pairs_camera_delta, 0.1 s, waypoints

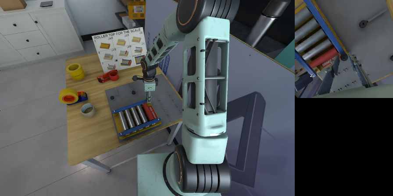R 8 -2 812, -1 60 80, -10 -80 59, 37. Camera 735, 0 -60 -80

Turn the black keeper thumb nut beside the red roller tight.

position x=+0 y=+1 z=+0 rotation rx=+0.5 ry=-25.1 rz=-33.6
